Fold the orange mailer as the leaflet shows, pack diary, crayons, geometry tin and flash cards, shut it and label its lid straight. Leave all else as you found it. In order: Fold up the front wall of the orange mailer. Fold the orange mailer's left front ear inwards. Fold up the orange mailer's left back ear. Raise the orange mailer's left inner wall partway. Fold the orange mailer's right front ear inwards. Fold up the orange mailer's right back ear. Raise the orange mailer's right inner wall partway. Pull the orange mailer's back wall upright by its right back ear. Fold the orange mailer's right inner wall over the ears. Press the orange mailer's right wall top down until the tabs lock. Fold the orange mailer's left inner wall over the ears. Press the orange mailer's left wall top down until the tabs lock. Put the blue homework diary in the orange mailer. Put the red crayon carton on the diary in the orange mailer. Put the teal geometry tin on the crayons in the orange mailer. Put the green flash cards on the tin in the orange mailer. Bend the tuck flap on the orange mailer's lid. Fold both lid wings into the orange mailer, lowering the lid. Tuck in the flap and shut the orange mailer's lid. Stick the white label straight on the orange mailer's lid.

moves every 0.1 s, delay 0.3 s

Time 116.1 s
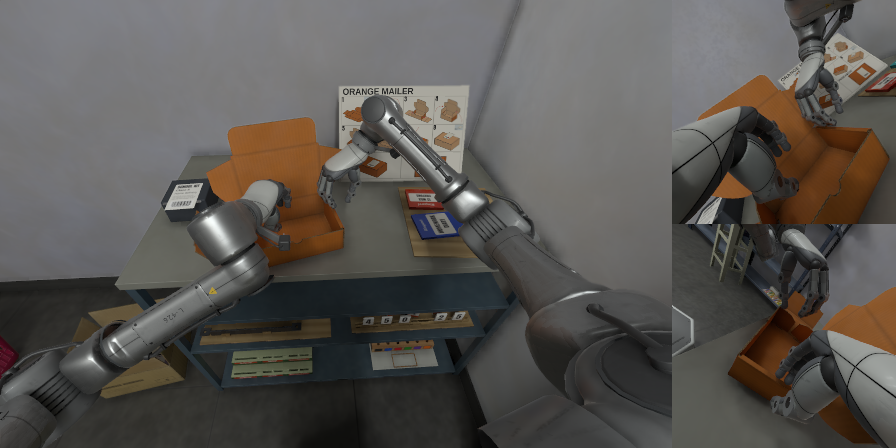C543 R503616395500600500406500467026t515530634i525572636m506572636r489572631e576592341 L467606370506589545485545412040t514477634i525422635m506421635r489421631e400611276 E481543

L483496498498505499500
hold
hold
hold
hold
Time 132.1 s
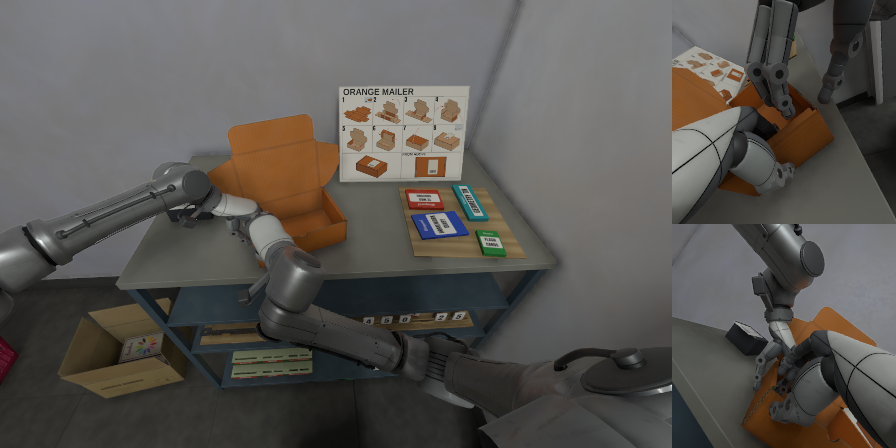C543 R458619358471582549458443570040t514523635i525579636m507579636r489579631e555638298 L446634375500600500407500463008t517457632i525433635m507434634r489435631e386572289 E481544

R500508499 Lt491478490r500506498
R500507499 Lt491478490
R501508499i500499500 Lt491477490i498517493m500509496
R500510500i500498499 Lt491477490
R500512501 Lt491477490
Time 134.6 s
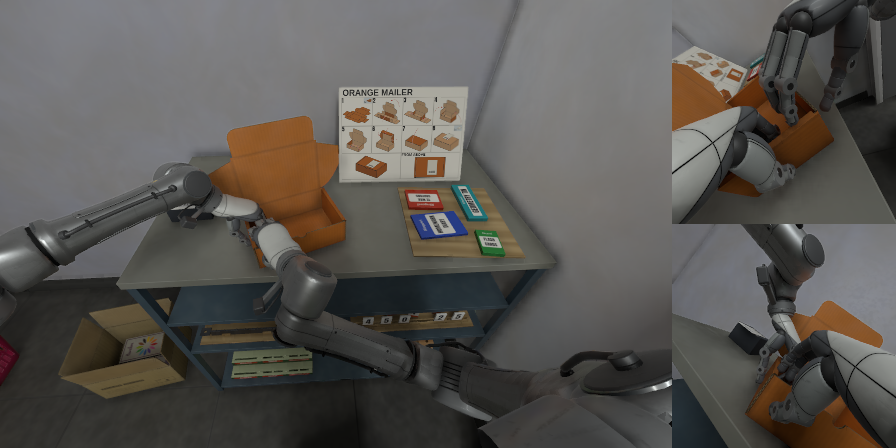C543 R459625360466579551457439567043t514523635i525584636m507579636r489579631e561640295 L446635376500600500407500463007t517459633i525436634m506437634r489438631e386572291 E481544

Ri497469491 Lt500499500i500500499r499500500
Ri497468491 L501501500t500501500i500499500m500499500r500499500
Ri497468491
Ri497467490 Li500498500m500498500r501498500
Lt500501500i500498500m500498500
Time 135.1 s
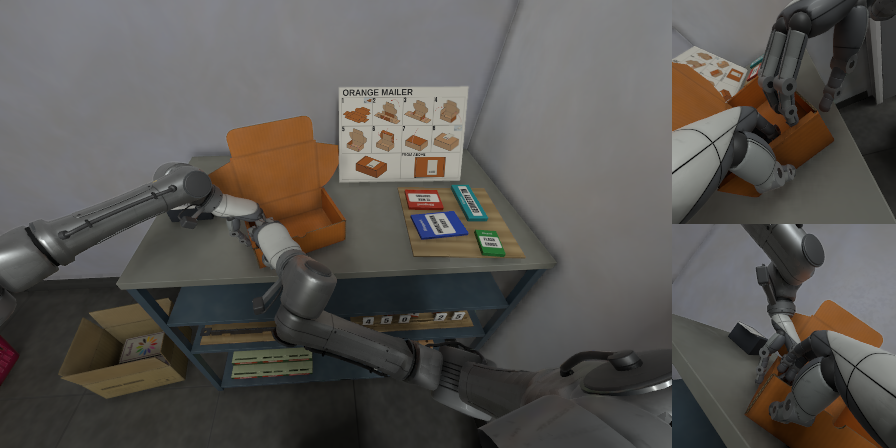C543 R459624360466579551458439567042t514523635i526583636m507579636r489579631e561640295 L446635376500600500407500463008t517460633i525436634m506437634r489438631e386572291 E481544

Lt499503500i500495500m500495500r500495500
Lt499508500i500495501m500495501r500492500
Lm500495501
Lt499505501i500498501r499495500
hold
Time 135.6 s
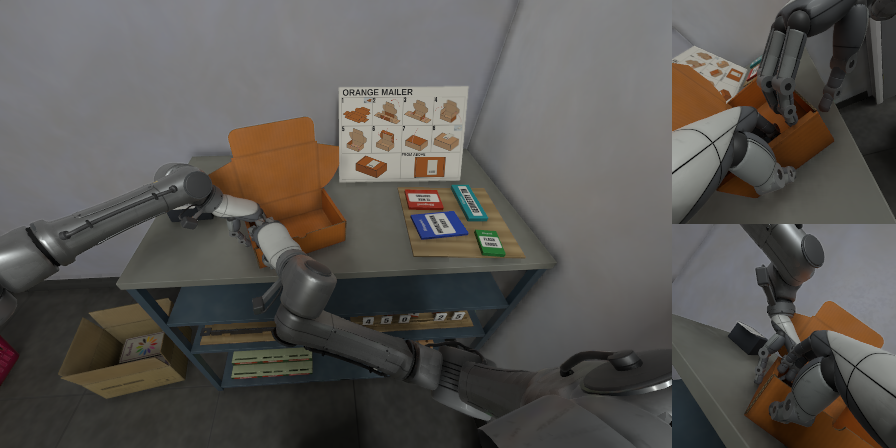C543 R459624360466579551458439567042t514523635i525582636m507579636r489579631e561640295 L446635376500600500407500463015t516463633i525432634m506433634r489434631e386572291 E481544

Li500499500m500499500
L500500500
L501500500
L501494500
L501479500e498486503
L500465500t500501500e495478502
L500459500e495477501
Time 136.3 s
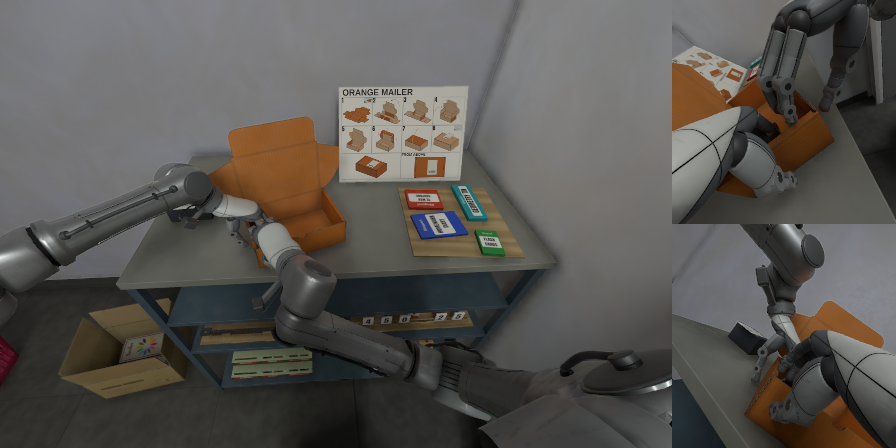C543 R459624360466579551458439567042t514523635i525582636m507579636r489579631e561640295 L446635376500600500407500463025t515470634i525429635m506429635r488428631e386572291 E481544

L497464499500499500500e495481500
L489475496500496500500
L486488495499494500500
L489501496
L497510499
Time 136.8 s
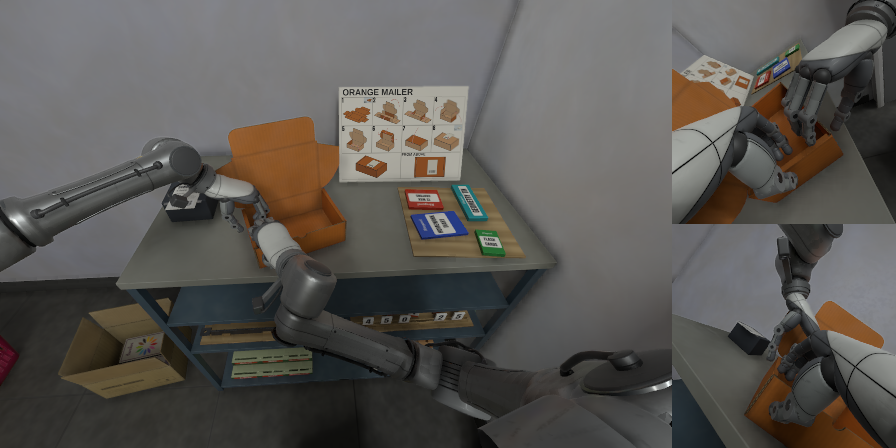C543 R458624360466579551458439567042t514523635i525582636m507579636r489579631e561640295 L446619376500600501407500462026t515471634i525429635m506429635r488428631e383563291 E481544

L500512501
L501511500
R500516500 L499513500
L498516499m500497503
R500517500 L498519499
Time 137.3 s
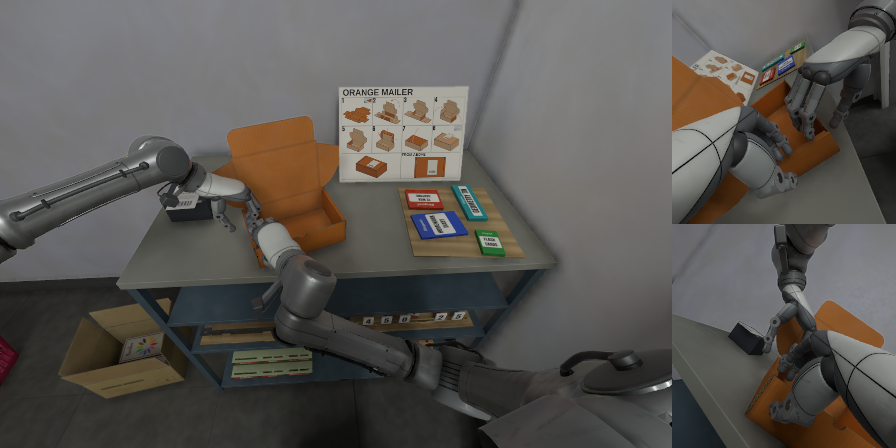C543 R458624360466579551457439567042t514523635i525582636m507579636r489579631e561640295 L443619374500600500409500457025t515471634i525429635m506430634r488428631e380563288 E481544

R500518501 L497520499m501496505
Lm501494506
Ri495464489 Lm501490508
Ri495464489 L497517499m501488509
Lm501485511
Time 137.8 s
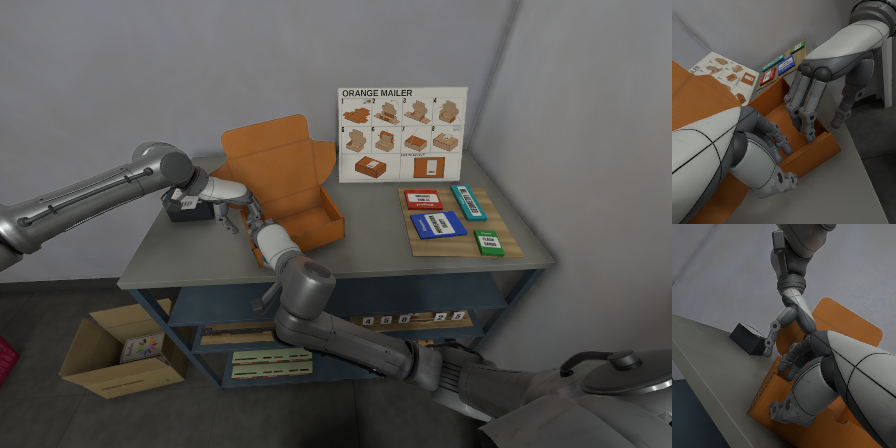C543 R458625360465579551457439566043t514523635i527585636m507579636r489579631e561640296 L443621376501600502409502458022t515471634i525429635m506436629r488428631e380565289 E481544

Lm501483511
Lm501481512
R502515504 L497515499t500502500i500498500m500477512r500498500
R502511504 L497511499t499505500i500494501m500472512r500494500
R502506503e498497509 L498507500t499506500i500493500m500470511r500493500
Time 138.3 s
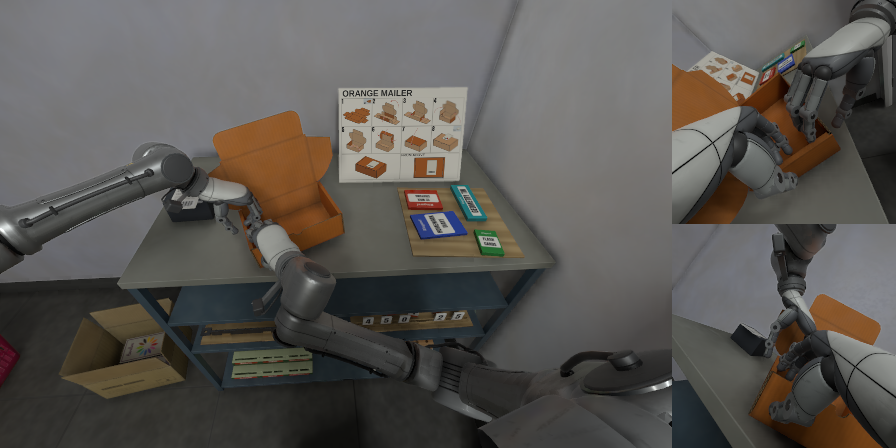C543 R457625360465579550457438566043t514523635i528585636m507579636r489579631e561640296 L443621376500600502409501458021t515471634i525429635m506439627r488428631e380565289 E481544

R501502502i495466490 L498505500m500469510
R499500500 L499503500m500470508
R500501499 L500501500m500481504
R502501498i499477492 L502493499m500510498
R503501498i499481493 L503492498m500517497
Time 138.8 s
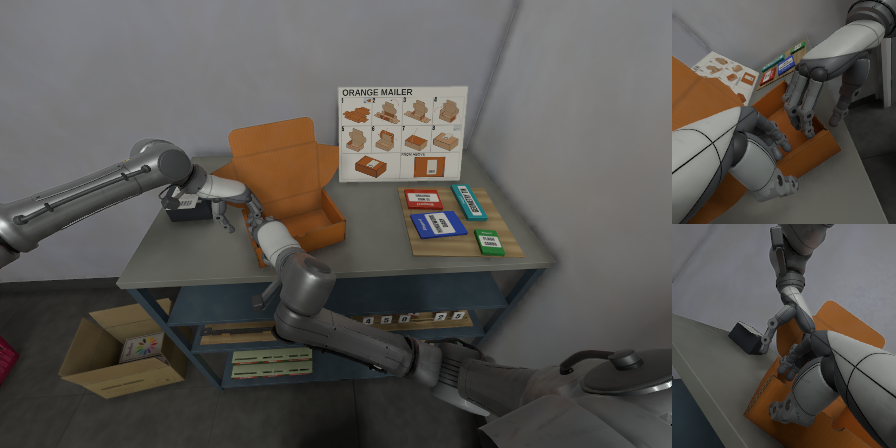C543 R458623361466580550457440567039t514523635i524577635m507579636r489579631e560639298 L442620375500600501409501458037t514476635i525422635m506423635r488421631e380564288 E481544

R503501499i500486495 L503494499m500515497
R502500500i501494498 L502495500
R502490500i503518507 L501491498e500493501
R503475500i503523508 L498477494501498499500e492487494
R508463502499500499500i502519505 L494468488503494498500e483484486
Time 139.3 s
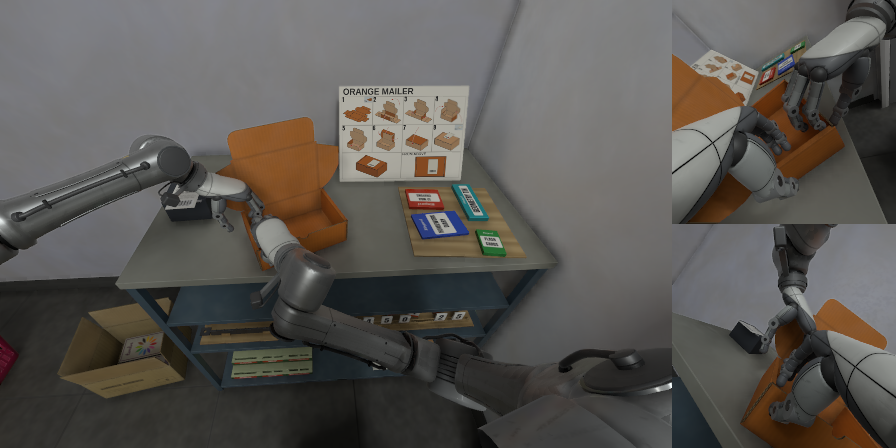C543 R459622360468582548456442568028t514522635i521554628m507579636r489579631e560639298 L443619374500600500410500457041t514477634i525421635m506419636r488421631e381563288 E481544

R519463507497502499500 L492475480504489496500
R531472513495504498500i500504500 L491487473504486494500
R541486518493505497500e518490517 L492496470505484493500
R547495521492506497500e525490513 L493497470505483493500
R551499522492507497500e527491510 L494498470505484493500
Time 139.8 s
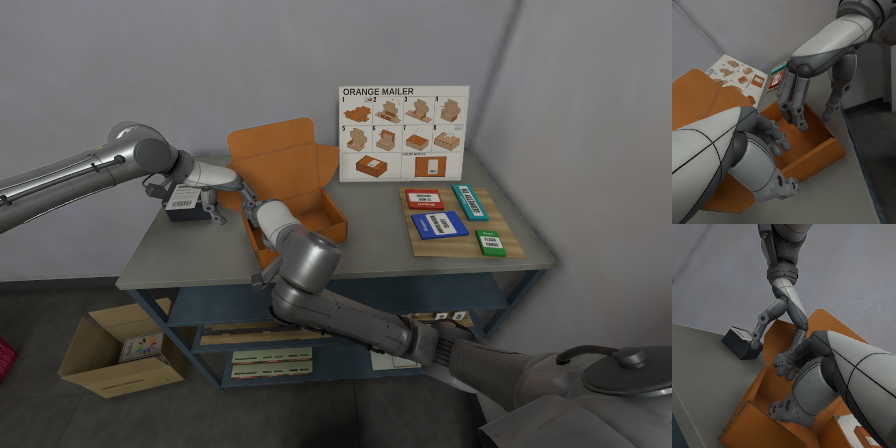C543 R463610361469583547455444570039t514523635i525577635m507579636r489579631e558635305 L442609370502600504413504450040t514477634i525421635m506421636r488421631e374557282 E481543

R551499522492507497500e526490508 L494498469505484493500
R550499522491507496500e526489509 L493499469505484493500
R550499522491507496500 L493498472505485494500
R550500522492506496500 L496499483503491496500
R551500522492506497500 L500501494
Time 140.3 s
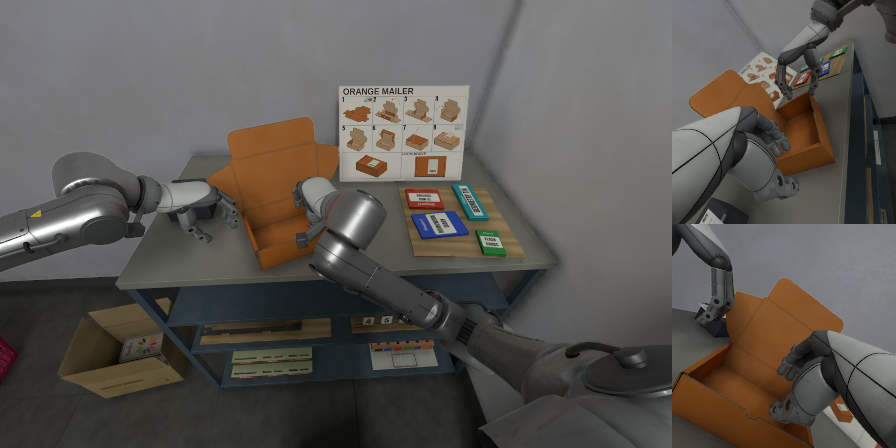C543 R486607372478590537461457581040t514523635i525579635m507579636r489579631e570630311 L438606355511598515433519428040t514477634i525421635m506421636r488421631e360560261 E481544

R552502521492507497500 L502501500
R552505518492507497500
R552507514493506497500 L500500499
R552509512494505497500 L500500498500499500500
R552512510494505497500
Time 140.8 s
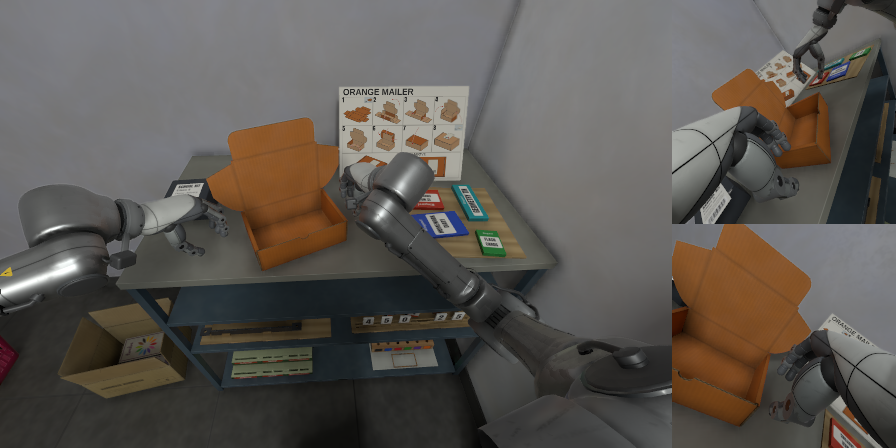C543 R513608384487596525468472591040t514523635i525579635m507579636r489579631e584624314 L437606348515597522445526421040t514477634i525421635m506421636r488421631e357567251 E481544

R552514509494505497500
R552514509494504497500
R553514509494504497500
R553513508494505498500 L500499499
R552513508494505498500
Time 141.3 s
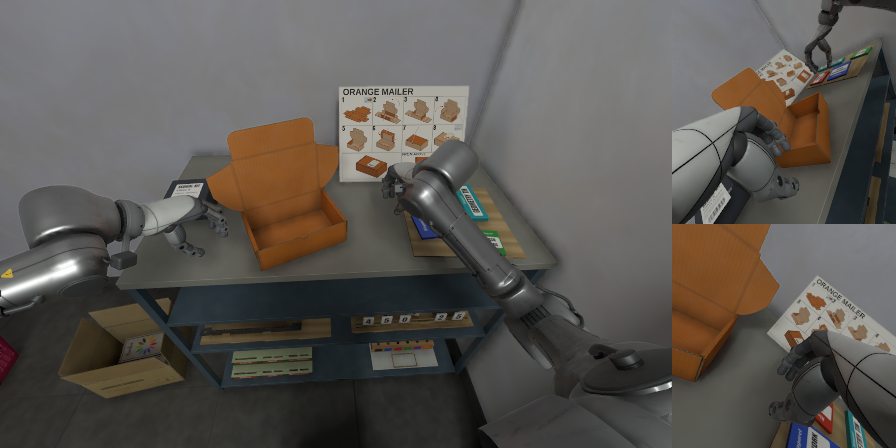C543 R539613391494599514476485596040t514523635i525579635m507579636r489579631e598621310 L436606348515597522445526421040t514477634i525421635m506421636r488421631e357567251 E481544

R552514508494505497500
R547513508495504497500
R529507504497503498500
R510501501
R500499499
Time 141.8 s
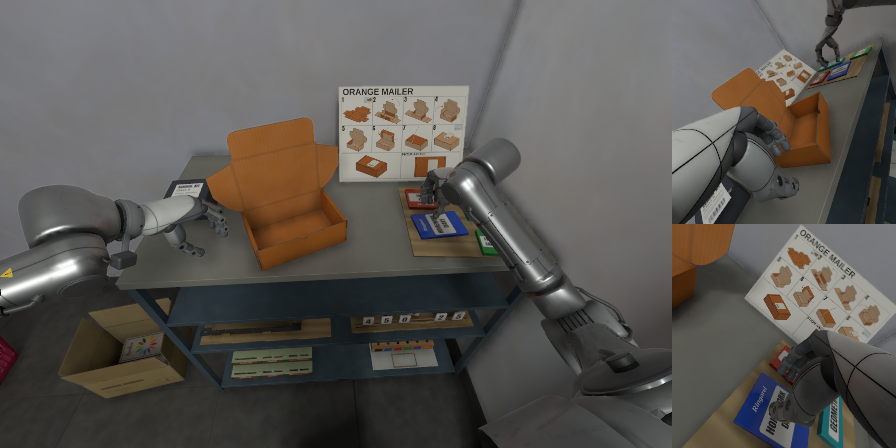C543 R567621396498600502483497598040t514523635i525579635m507579636r489579631e610616304 L436606348515597522445526421040t514477634i525421635m506421636r488421631e357567251 E481544

hold
hold
hold
L500499498
R499499498 L499498497
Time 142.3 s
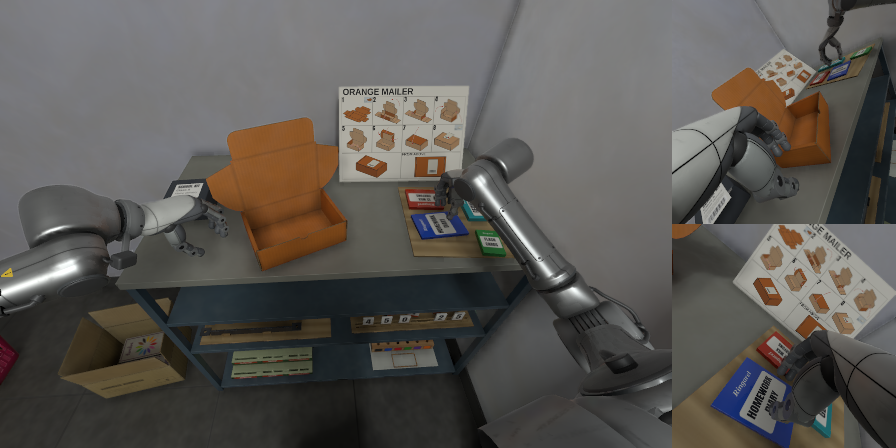C543 R574623397500600500485500599040t514523635i525579635m507579636r489579631e613615303 L436606348515597521445526421040t514477634i525421635m506421636r488421631e357567251 E481544

hold
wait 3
Rt500498500i500503501m500497498
Rt498489501i498513502m499483489r499489496
Rt496478501i495523502m499470469r499475481
Rt496475499i494524499m500474456r500464455
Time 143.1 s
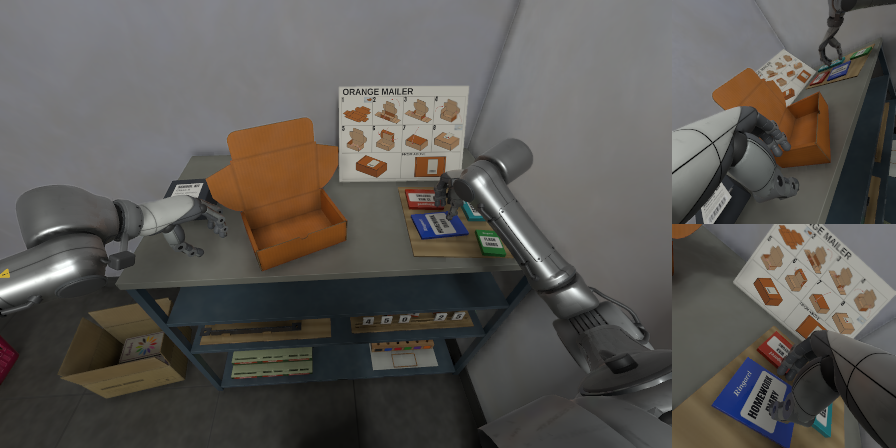C543 R574623397500600500485500599040t514523635i525579635m507579636r489579631e613615303 L436606348515597521445526421040t514477634i525421635m506421636r488421631e356567250 E481544

Rt497477497i494520496m501486462r501476449
Rm501497479r501491462
Rm501498492r501499486
Rm500500494r501501495
hold
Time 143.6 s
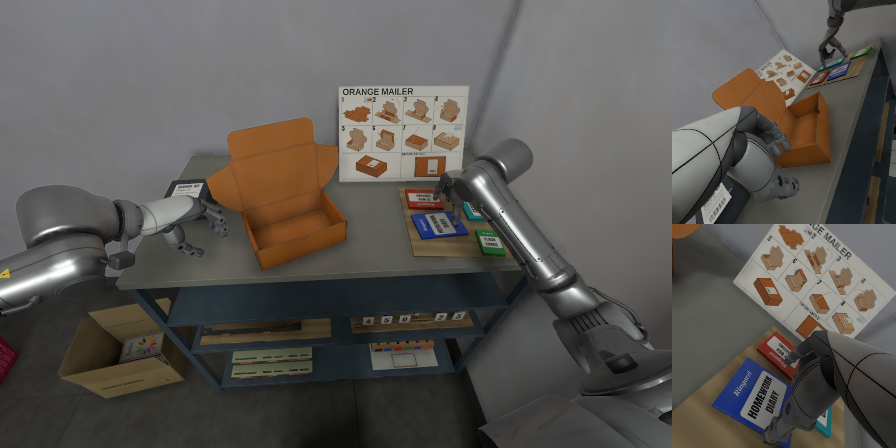C543 R574623397500600500485500599068t509494634i518609635m506547588r489542581e613615303 L436606348515597521445526421040t514477634i525421635m506421636r488421631e356567250 E481544

hold
hold
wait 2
R490507498t500503501i499497501
R482517498t500502501i499499501
R483523498
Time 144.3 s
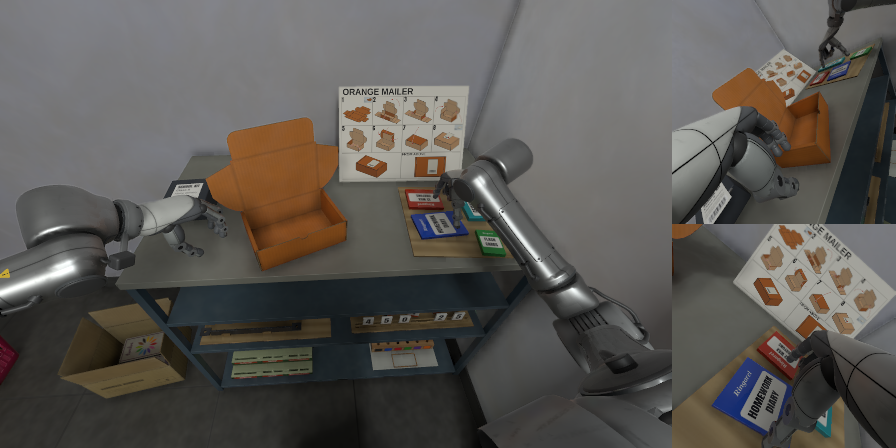C543 R574623397500600500485500599074t509490633i517612634m506547580r490544572e613615303 L436606348515597521445526421040t514477634i525421635m506421636r488421631e356567250 E481544

R491523498
R497521498
R499518498
R500510499
hold
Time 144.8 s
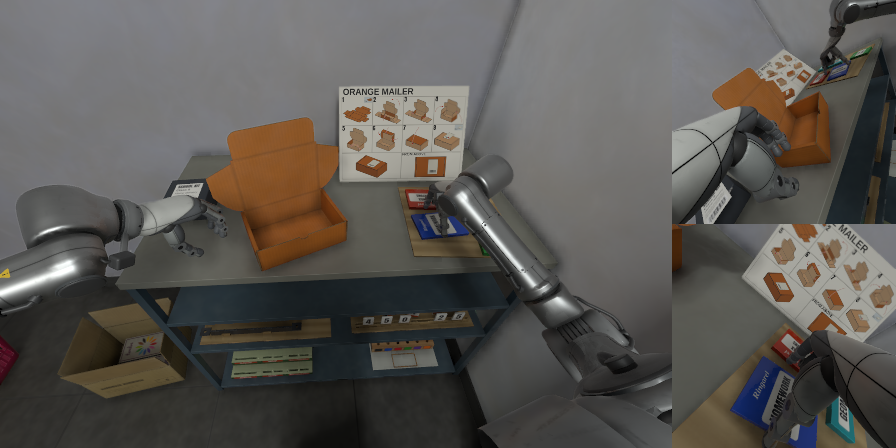C543 R569633396500600500485501599071t509491634i516609635m506547580r490544572e610619301 L436606348515597521445526421040t514477634i525421635m506421636r488421631e357567250 E481544

R500500499
hold
Ri501500500
Rt500503500i500496500
hold
Rt501505500
Rt501505500
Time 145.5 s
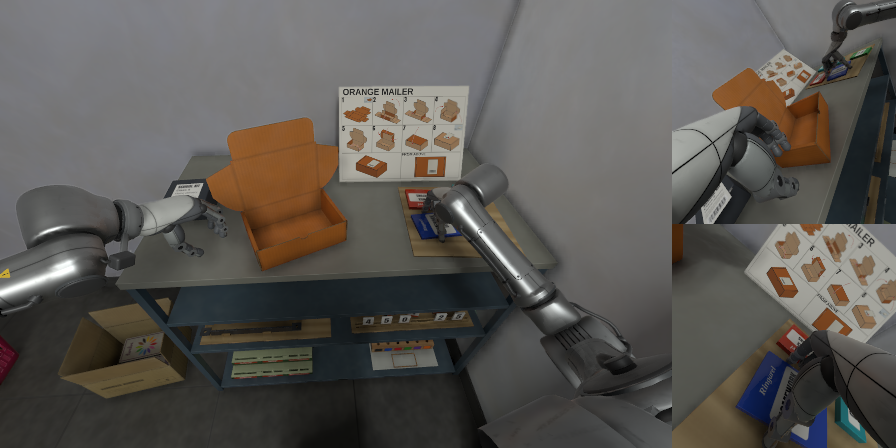C543 R568637396500600500485500599071t509492634i516609635m506547580r490544572e609621299 L436606348515597521445526421040t514477634i525421635m506421636r488421631e357567250 E481544

Rt500504501i501502500r500500499
Rt500510502i501495501m500500498r500500497
Rt500516502i501488502m500500496
R500500499t500518502i500485503r500500497
R500495499t500517502m500500497r500500497
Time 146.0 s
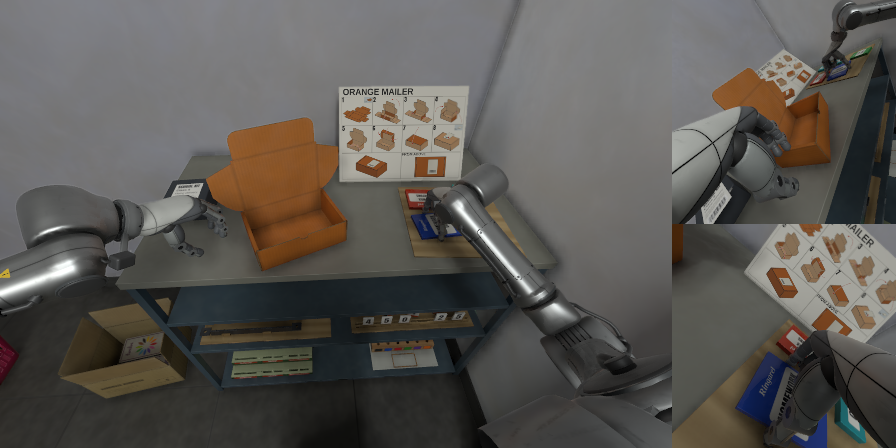C543 R568636396500600500485500599065t510495633i516605636m506547580r490544572e609621299 L436606348515597522445526421040t514477634i525421635m506421636r488421631e357567250 E481544

R500487499t500518502m500500497r500500497
R500473499t500517502m500500497r500500497
R497461499500499500500t500517502m500500497r500500497
R486459498500497500500t500517501i500486502m500500497r500500497
R473464497500496500500t500517501m501500497r500501497
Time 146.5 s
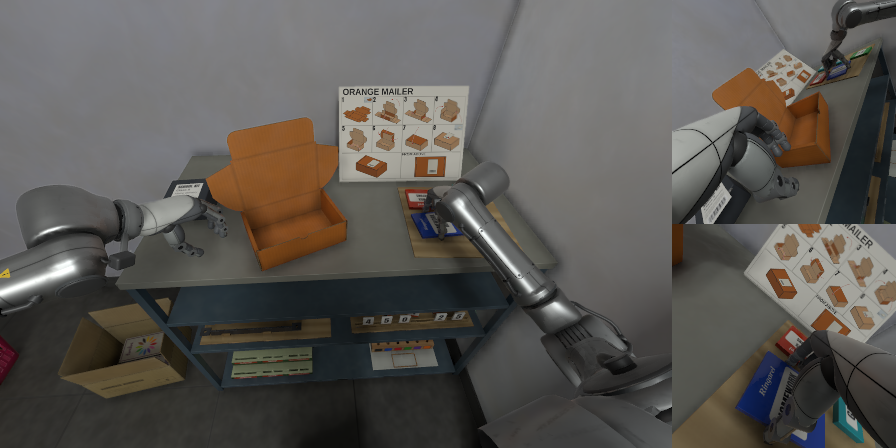C543 R568635396500600500485500599063t510497634i516604637m506547575r490544567e609620300 L436606348515597521445526421040t514477634i525421635m506421636r488421631e356567250 E481544

R460474496500494500500t500517501m501500497r499501497
R452483495500493500500t499516501m500500497
R448487494500493500500t499516501m500501498r499501498
R447488494500493500500t499516501m500501498r500502499
R447490494500493500500t499516501
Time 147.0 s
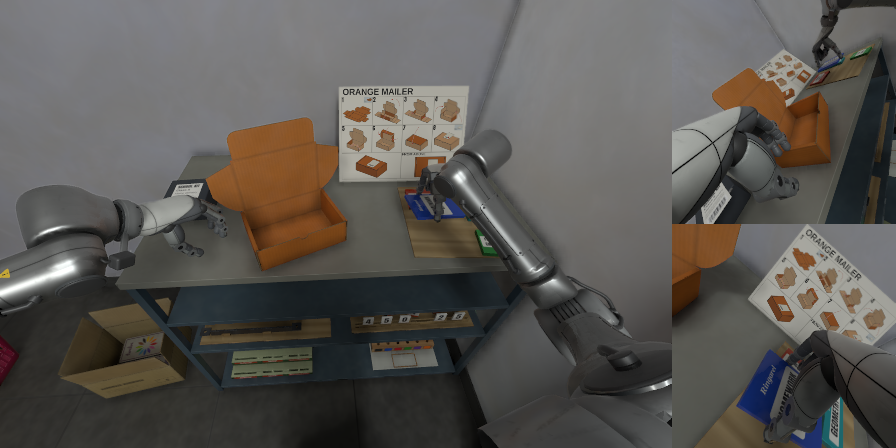C543 R558618395500600500480500598062t510498634i516604637m507547570r489545562e606615310 L436606348515597521445526421040t514477634i525421635m506421636r488421631e356567250 E481544

R448492494500493501500t499516501
R448495493500494501500t499516501
R448497493500495500500t499516501
R448499493500496500500t499516501
R449500493500497500500t499516501
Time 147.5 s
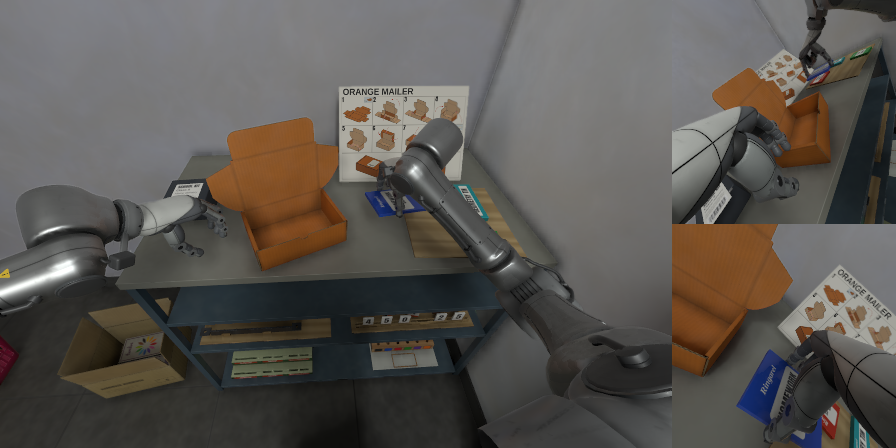C543 R531612392500600500468500595063t510498634i516604637m507548568r489547560e592614321 L436606348515597521445526421040t514477634i525421635m506421636r488421631e357567250 E481544

R451501492500497501500t499516501
R452502492500497501500t499516501
R452502492500497501500t499516501
R453502493500497500500t499516502
R453502493500497500500t499516502
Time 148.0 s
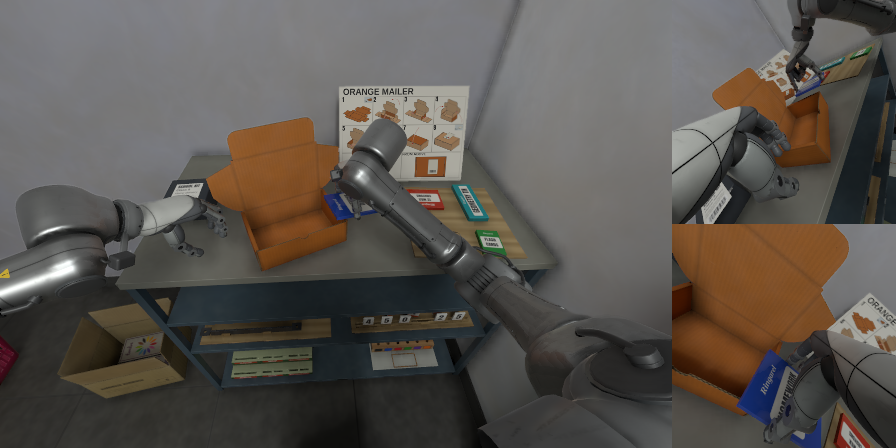C543 R505613389501600500461500592063t510498634i516604637m507548568r489547560e575614328 L436606348515597521445526421040t514477634i525421635m506421636r488421631e357567250 E481544

R453502493500497501500t499516501
R453502493501497501500t499516501
R457501493501497501500t499516501
R473500495t499516501
R491499497t499516501
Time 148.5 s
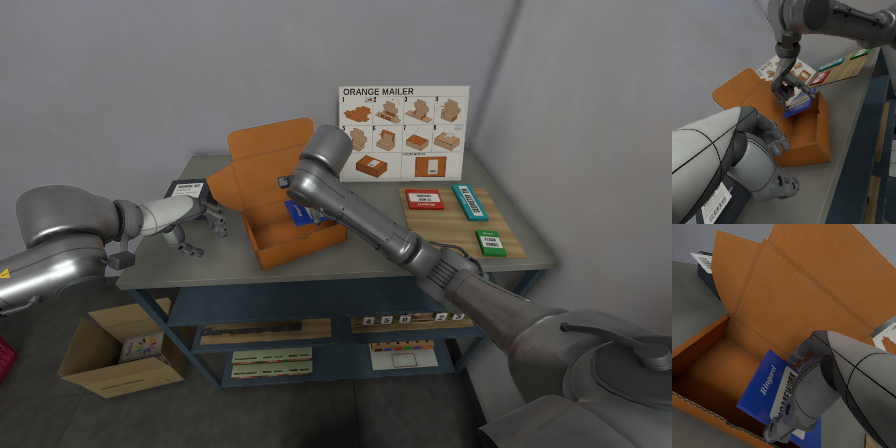C543 R480614385501600499457501590063t510498634i516604637m507548568r489547560e557613331 L436606348515597521445526421040t514477634i525421635m506421636r488421631e357567250 E481544

Rt499516501
Rt499516501
Rt499516501
Rt499516501
R502499500t499516501
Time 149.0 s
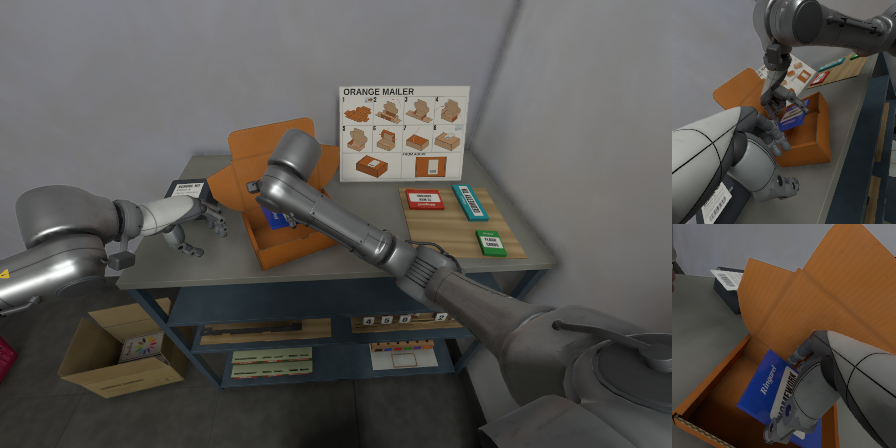C543 R468615383500600500454500589063t510498634i516604637m507548568r489547560e548612331 L436606348515597522445526421040t514477634i525421635m506421636r488421631e357567250 E481544

Rt499516502
Rt499516502
Rt499516501
Rt499516501
Rt499516501
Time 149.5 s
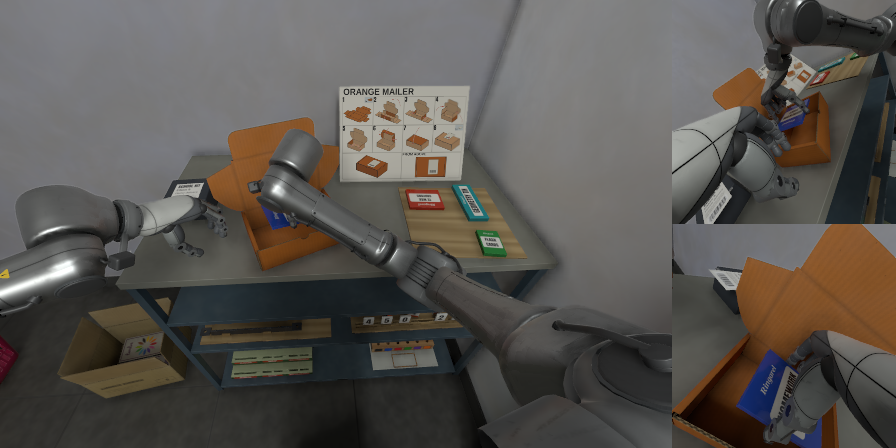C543 R468615383500600500454500589063t510498634i516604637m507548568r489547560e548612331 L436606348515597522445526421040t514477634i525421635m506421636r488421631e357567250 E481544

R501506500t499516501
R501518500t499516501e506505497
R501527500t499516501
R501529500t499516501
R501530499500500500500t499516501
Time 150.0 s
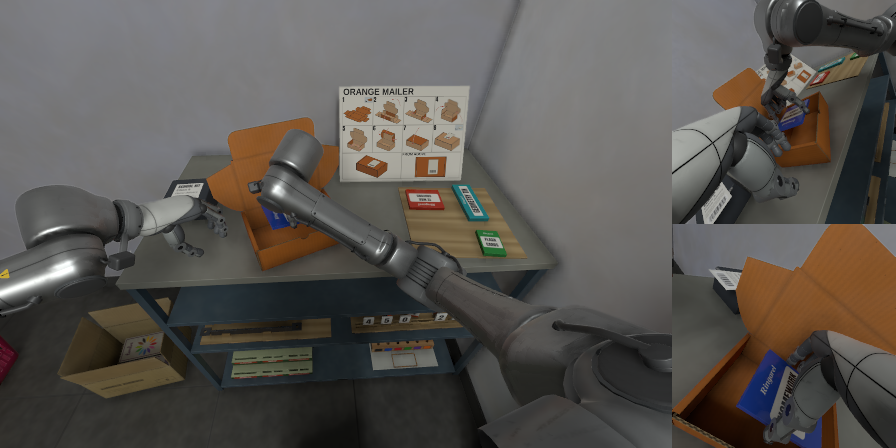C543 R468616383500600500454500589063t510498634i516604637m507548568r489547560e549612331 L436606348515597522445526421040t514477634i525421635m506421636r488421631e357567250 E481544

R501530499t499516501
R501527499t499516501
R501519500t499516501
R501511499t499516502
R501504499t499516502
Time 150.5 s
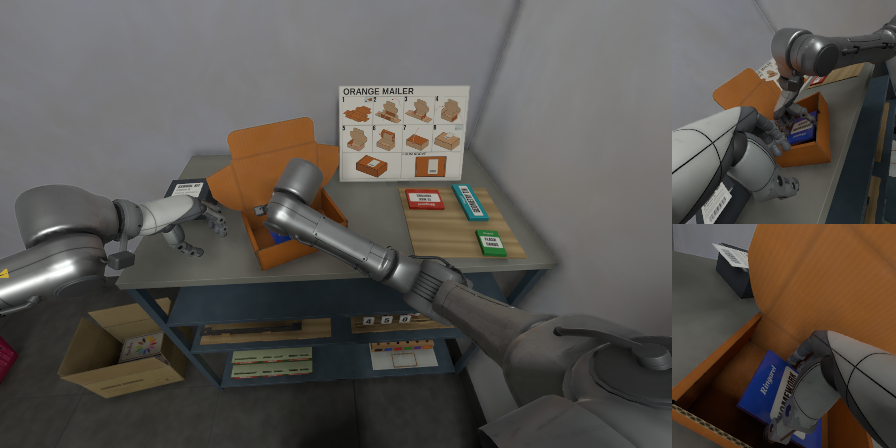C543 R468631383500600500454501589063t510498634i516604637m507548568r489547560e552618326 L436605348515597522445526421040t514477634i525421635m506421636r488421631e357567250 E481544

Rt499516501
Rt499516501i501485502
Rt499516501
Rt499508501i500493501
R501499500t500500501i499500500
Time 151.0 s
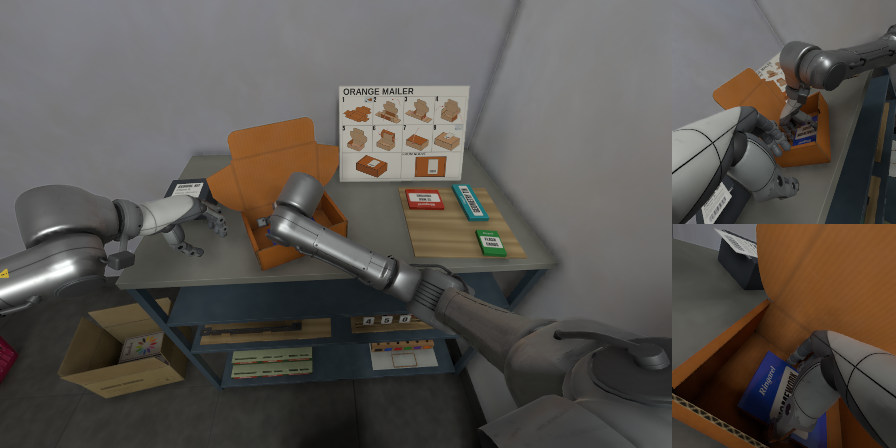C543 R468637383500600500454500589063t510498634i516604637m507548568r489547560e553620324 L436605348515597522445526421040t514477634i525421635m506421636r488421631e357567250 E481544

Rt500499500
Ri500501500
Rt500499500
Ri500501500
Rt499497500i500502500
Rt500498500
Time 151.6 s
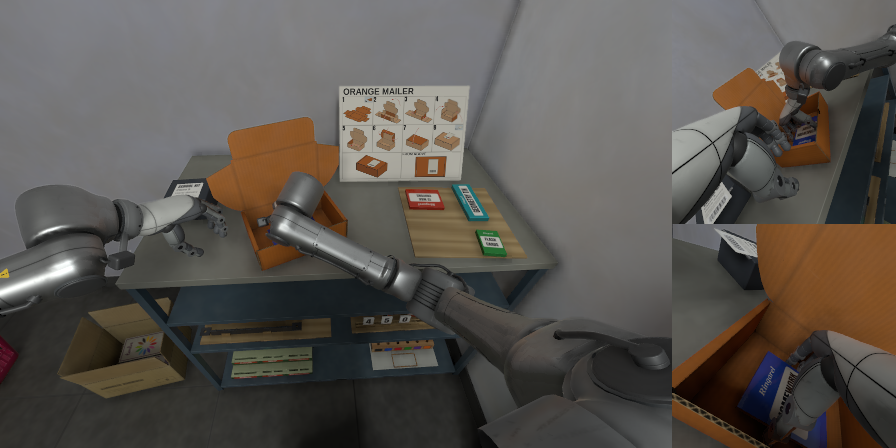C543 R468637383500600500454500589065t510496634i516606636m507548568r489547560e553620324 L436605348515597522445526421040t514477634i525421635m506421636r488421631e357567250 E481544

Ri500503499
hold
hold
Ri500499500
hold
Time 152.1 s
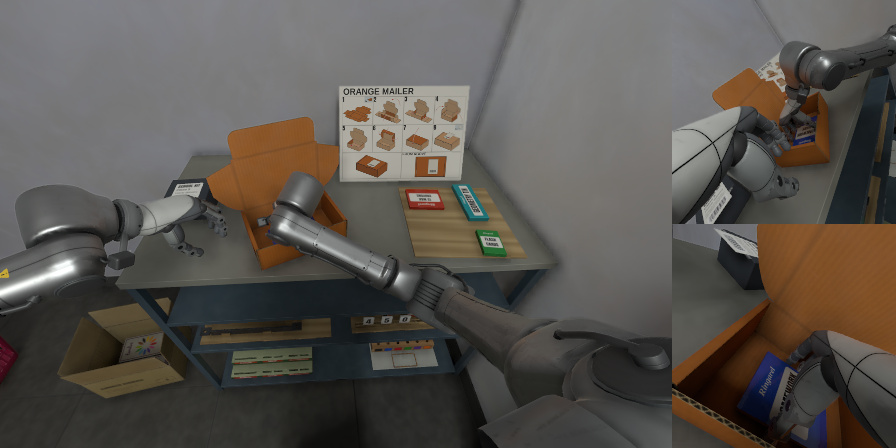C543 R468637383500600500454500589070t509493634i516608635m507548568r489547560e553620324 L436605348515597522445526421040t514477634i525421635m506421636r488421631e357567250 E481544

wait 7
R501496499
R501491499
R501480499t500499500i500501500m500499503r500499503
R501465499t500498500i500503500m500499507r500498506
R501453500t500498499i501503499m500498508r500497507
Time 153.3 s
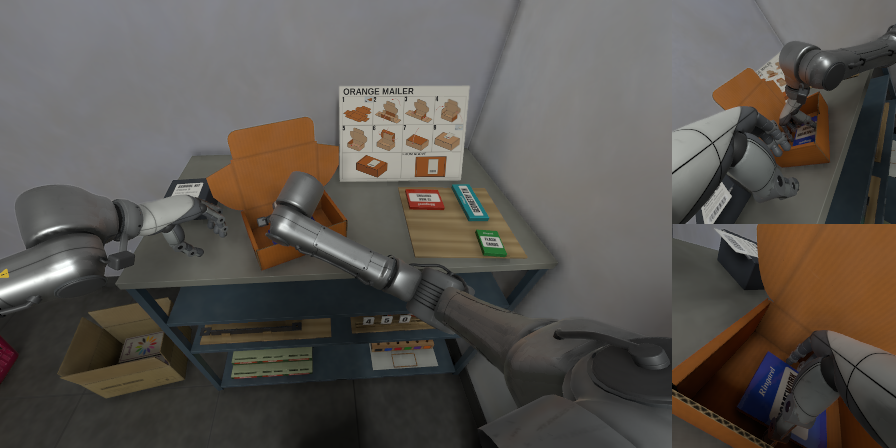C543 R468636383500600500454500589069t509493634i516608635m507548568r489547560e553620324 L436605348515597522445526421040t514477634i525421635m506421636r488421631e357567250 E481544

R502450500m500499508r500498507
R513458504500501500500t500499500i500502499m499500506
R530471510500503500500r500500503e514486512
R544485516500505500500
R550494518500506500500r500500501
